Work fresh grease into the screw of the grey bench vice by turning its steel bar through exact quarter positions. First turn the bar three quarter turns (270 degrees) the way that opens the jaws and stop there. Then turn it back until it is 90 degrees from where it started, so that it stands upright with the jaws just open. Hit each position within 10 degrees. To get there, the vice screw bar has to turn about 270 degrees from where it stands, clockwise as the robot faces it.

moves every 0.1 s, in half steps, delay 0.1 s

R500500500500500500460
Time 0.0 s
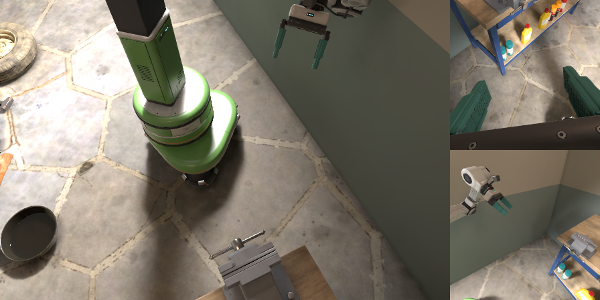C559 R530678418469569434405480523094e583697502

R495504491501494510460
R487510475501482524460
R479518458501470542500
R473524447503460556500
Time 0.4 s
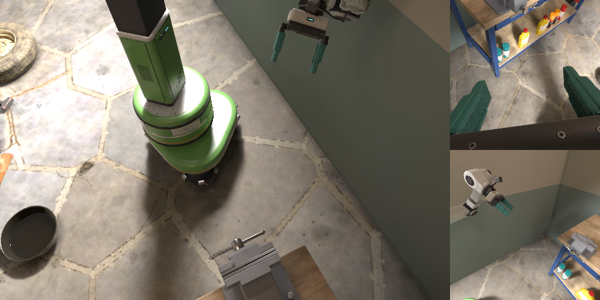C559 R528680414466564431408464512089e581702500

R470528437502454566460
R468530431503450572462
R467530427503450576500
R469532427503452578500
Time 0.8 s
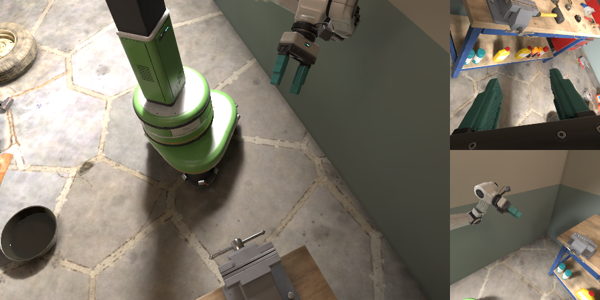C559 R521686399464547420440422482053e571720494

R469532429504454580500
R471532429504456582500
R471530429504456582500
R471532429504458582500
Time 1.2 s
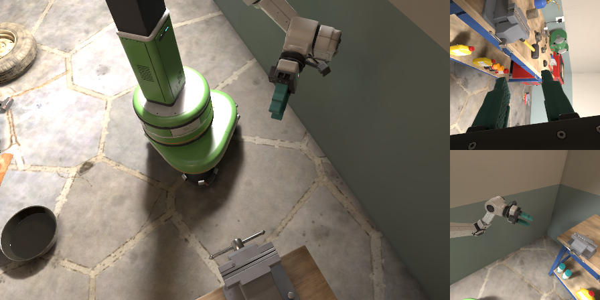C559 R515693384469529409502405469042e553737489

R472534431504460584500
R474536433504462584500
R474536435502462584500
R474538435500462587500
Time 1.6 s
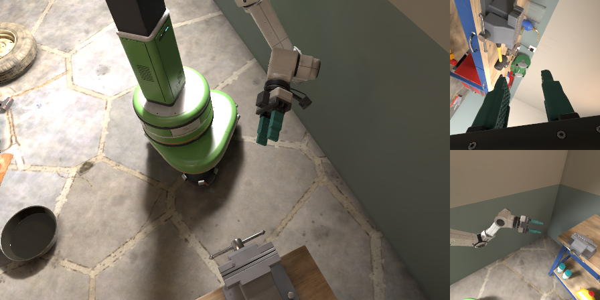C559 R509700369481516403565428476042e533749484

R476540438498464587500
R477542440496466585500
R477542444494468583500
R478542450491470580500
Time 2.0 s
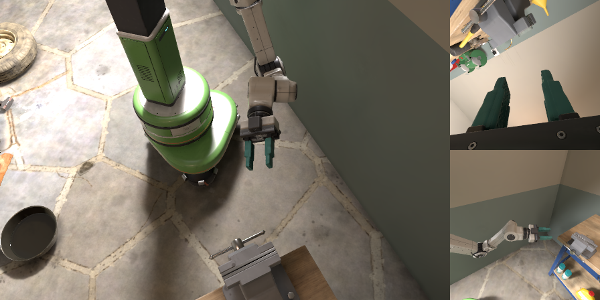C559 R504709356499507400598481497042e517754481

R480540454491472576500
R481538458488476572500
R483538460486478570500
R483540462486480568500
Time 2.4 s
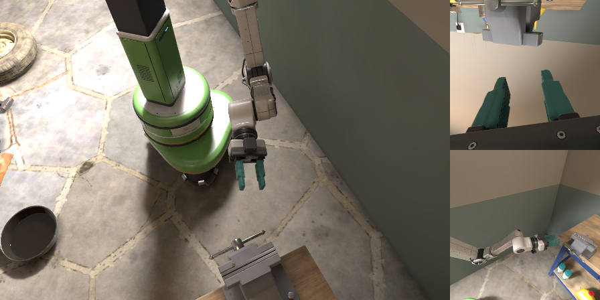C559 R499718347514503401593535514042e506755479

R483538462484480566500
R484538466484482564500
R484538468483484562500
R486538469481482561500
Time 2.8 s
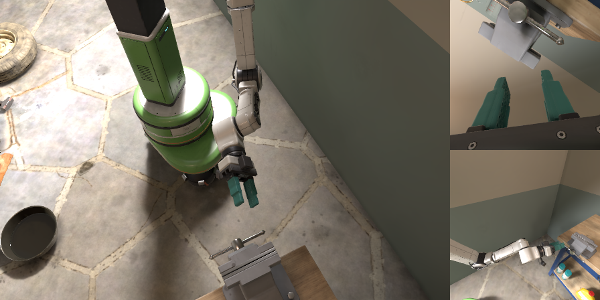C559 R496727339525500403564575517042e498754475

R484538470481482561500
R484540470479484559500
R487538473478486555500
R485534478480486551500
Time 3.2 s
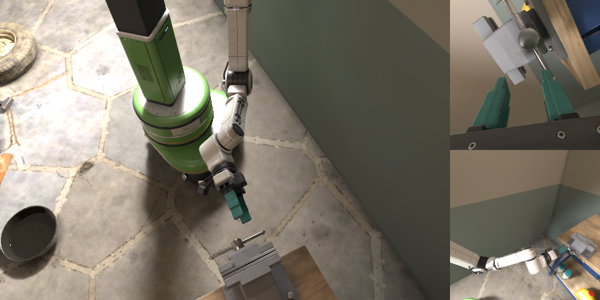C559 R493735333536499407525596509042e489752470

R488526481485488542500
R490520485488492532500
R497514492492494519500
hold
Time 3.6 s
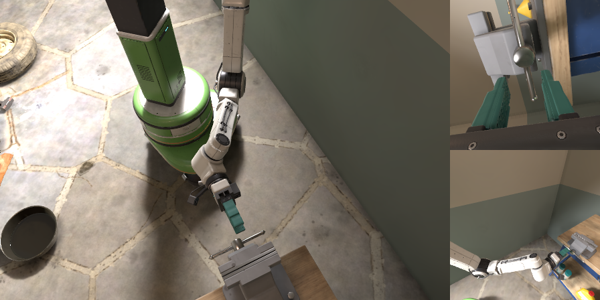C559 R491740330542500409501600500042e484749466

hold
R502500498
R511500491
R522500481
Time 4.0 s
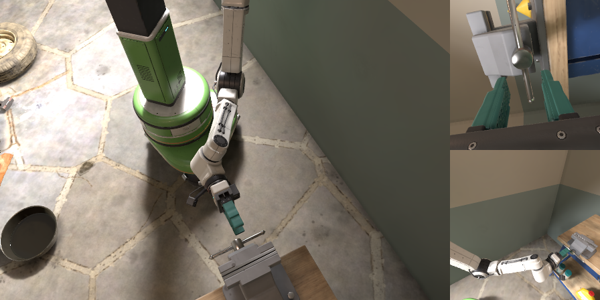C559 R491740329543500410500600500042e484749466

R529502472
R528502468
R521500471
R514500478500500502460
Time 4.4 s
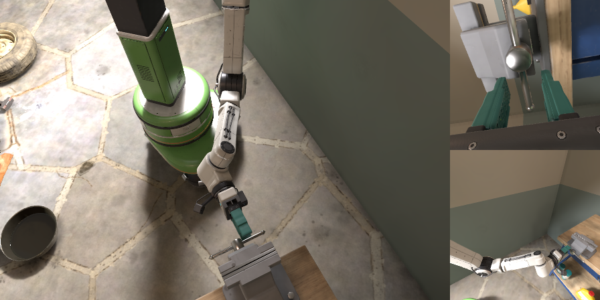C559 R497741323543500410500600500042e486745461

R506500485500500500460
R503498492500500500460
hold
R500500500
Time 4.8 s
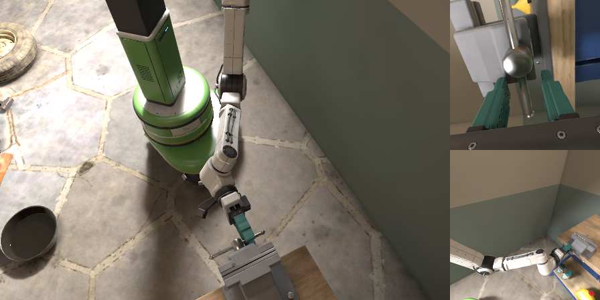C559 R498740321543500410500600500034e486744459

R500500500500500500466
R500500500
hold
hold
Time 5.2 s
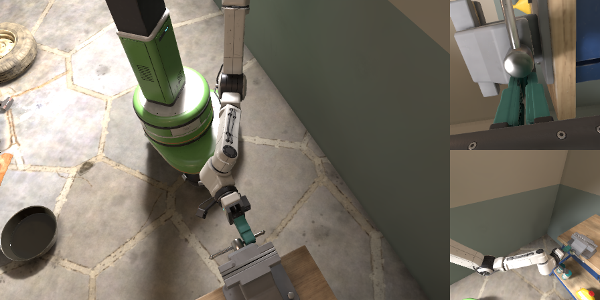C559 R498740320543500410500600500010e486744458

hold
hold
R500494500510500481500
R498488500520500461500
R496480498529500440500
